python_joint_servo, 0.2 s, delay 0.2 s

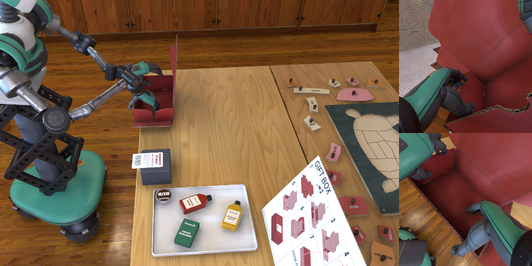R joints 51 30 -45 89 55 -81 25, 526 -97 839, -37 13 -92, 89 32 -31, 96, tips 16 -9 122, 21 104 125, 4 106 126, -12 107 122, -28 105 102. L joints 46 23 -66 98 -30 -87 71, 579 92 867, 52 36 -78, -80 -13 -59, 57, tips 16 -15 125, 22 -90 126, 3 -83 125, -12 -81 122, -27 -83 110. Torso joints 246. Base. Camera 715 -1466 1892, 4 75 -66, 100 -6 -1
right.servo_j([0.894, 0.526, -0.786, 1.548, 0.961, -1.415, 0.434])
right.gripper.move(0.096)
right.move_thumb(0.016, -0.009, 0.122)
right.move_index(0.021, 0.104, 0.125)
right.move_middle(0.004, 0.106, 0.126)
right.move_ring(-0.012, 0.107, 0.122)
right.move_little(-0.028, 0.105, 0.102)
left.servo_j([0.798, 0.397, -1.158, 1.717, -0.520, -1.520, 1.243])
left.gripper.move(0.057)
left.move_thumb(0.016, -0.015, 0.125)
left.move_index(0.022, -0.090, 0.126)
left.move_middle(0.003, -0.083, 0.125)
left.move_ring(-0.012, -0.081, 0.122)
left.move_little(-0.027, -0.083, 0.110)
torso.move(0.246)
base.move(0.000, 0.000, 0.000)

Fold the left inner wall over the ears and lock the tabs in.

right.servo_j([0.896, 0.529, -0.775, 1.545, 1.005, -1.473, 0.451])
right.move_thumb(0.014, -0.008, 0.123)
right.move_index(0.021, 0.106, 0.124)
right.move_middle(0.005, 0.109, 0.125)
right.move_ring(-0.014, 0.104, 0.123)
left.servo_j([0.792, 0.397, -1.058, 1.774, -0.392, -1.529, 1.233])
left.gripper.move(0.060)
left.move_thumb(0.015, -0.009, 0.124)
left.move_index(0.021, -0.084, 0.125)
left.move_middle(0.004, -0.085, 0.125)
left.move_ring(-0.013, -0.085, 0.122)
left.move_little(-0.028, -0.087, 0.110)
